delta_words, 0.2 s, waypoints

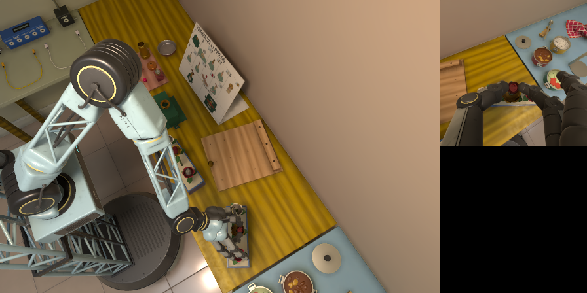R 18 1110 145, 64 77 -4, -5 -1 -100, 18, tips 0 -22 176, 30 94 176, 0 19 178, -30 94 177. Base. Camera 1401, -4 92 39, 100 4 0

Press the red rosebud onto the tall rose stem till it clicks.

R left 4 down 3 away 2 tipaway 0 close 15t500513495i500500500m500481492r500500500 B500500500
